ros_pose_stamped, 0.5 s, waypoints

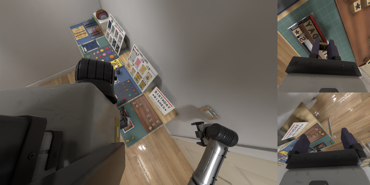R 517 8 1169, 0 0 -100, 0 -100 0, 94. L 57 182 894, 10 41 -91, 98 -22 0, 25. Base. Head 85 68. Camera 165 57 1776, 3 37 -93, 100 -9 0
right_pose: {position: {x: 0.5174, y: 0.0078, z: 1.1687}, orientation: {x: 1.000, y: 0.000, z: 0.000, w: 0.000}}
right_gripper: {position: 0.0940}
left_pose: {position: {x: 0.0572, y: 0.1815, z: 0.8941}, orientation: {x: -0.762, y: -0.610, z: -0.170, w: 0.134}}
left_gripper: {position: 0.0249}
base: {forward: 0.0000, left: 0.0000, turn_left: 0.000}
head: {pan: 1.484, tilt: 1.186}

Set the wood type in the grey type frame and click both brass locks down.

right_pose: {position: {x: 0.5176, y: 0.0081, z: 1.1685}, orientation: {x: 1.000, y: 0.000, z: 0.000, w: 0.000}}
left_pose: {position: {x: 0.0016, y: 0.1731, z: 0.8878}, orientation: {x: -0.525, y: -0.823, z: -0.118, w: 0.182}}
left_gripper: {position: 0.0189}
base: {forward: -0.0001, left: 0.0002, turn_left: 0.000}
